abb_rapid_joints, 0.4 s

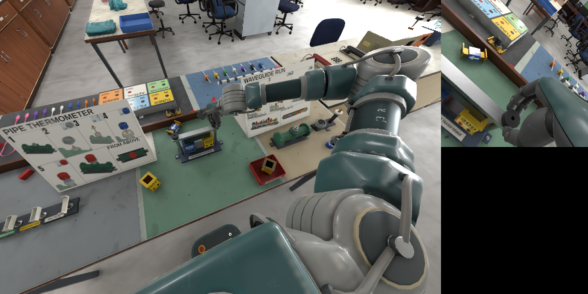R joints 101 61 -118 120 -131 53 -111, 518 -185 168, 0 0 -100, 99 11 0, 22, tips 15 28 124, 24 65 125, 6 65 126, -10 40 61, -21 39 55. Torso joints 792. Base. Head -24 57. Camera 117 -34 650, 49 -22 -84, -41 -91 0
MoveAbsJ [101.0,61.4,-117.9,120.1,-131.2,52.7,-110.5], vmax, fine, tool0;
g_MoveTo 21.8;
Set_thumb [14.9,28.2,124.0];
Set_index [23.6,65.3,125.3];
Set_middle [6.2,64.8,125.6];
Set_ring [-9.6,40.3,61.2];
Set_little [-20.6,39.4,55.0];
Set_torso [792.4];
Set_base [0.0,0.0,0.0];
Set_head [-24.1,57.3];

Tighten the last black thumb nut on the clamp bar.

MoveAbsJ [95.3,46.3,-110.4,116.4,-127.2,91.5,-59.5], vmax, fine, tool0;
g_MoveTo 6.5;
Set_thumb [17.3,44.8,119.1];
Set_index [22.6,57.0,123.3];
Set_middle [6.2,54.8,122.6];
Set_ring [-9.5,40.3,57.4];
Set_little [-20.7,39.7,52.3];
Set_torso [789.1];
Set_base [0.1,0.1,0.0];
